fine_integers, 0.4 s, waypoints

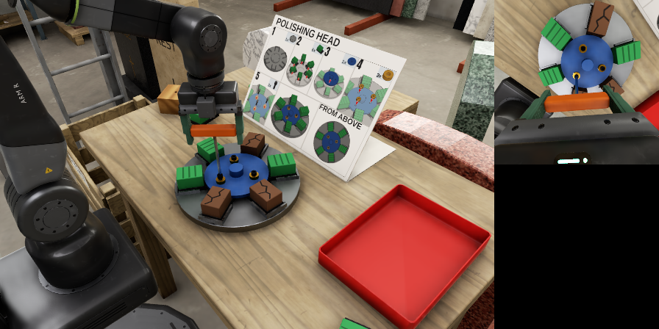R 395 -61 164, 0 0 -100, 74 -67 0, 95. Base. Camera 67 -642 631, 44 63 -64, 79 -61 -6
39459,-6127,16443,28682,12797,46,9541,0,0,0

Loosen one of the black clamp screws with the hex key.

39387,-6108,15580,29131,11757,17,8543,-4,5,0
